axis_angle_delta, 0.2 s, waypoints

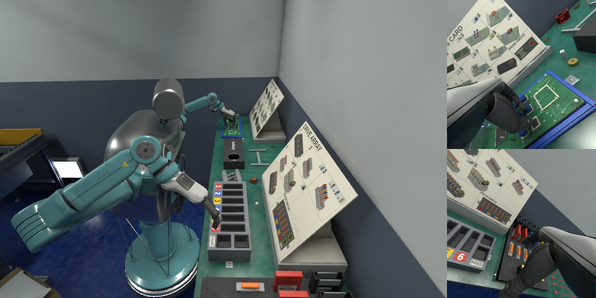R 338 -421 240, 0 0 -100, 94 -35 0, 96, tips 15 -12 123, 21 106 124, 4 106 125. L 410 570 42, 4 1 -100, -100 -5 -4, 9, tips 16 -29 124, 15 -63 125, 7 -44 74. Base. Camera 440 -841 701, -5 86 -52, 100 4 -3

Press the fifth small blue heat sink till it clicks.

right position: 0.1 0.2 0.1; rotation: -0.87 0.48 0.08 0.1; thumb: 0.0 0.0 0.0; index: 0.0 0.0 0.0
left position: -0.4 0.0 -1.3; rotation: -0.20 0.98 -0.04 2.5; gripper: 1.0; thumb: 0.0 0.1 0.0; index: 0.0 -0.4 0.1; middle: 0.0 0.0 0.0
base: 0.0 0.0 0.0
